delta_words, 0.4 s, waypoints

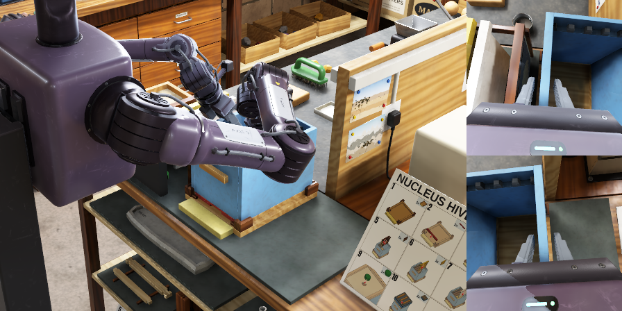R 135 944 1527, 39 86 34, 66 0 -75, 35. L 11 944 1666, 42 83 37, 66 0 -75, 35. Base. Camera 1148, 1 53 85, 100 -2 0

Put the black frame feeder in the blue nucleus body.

R up 67 near 4 tipaway 1 ccw 6 L left 16 up 50 away 1 tipnear 1 ccw 6 open 5 B500500500
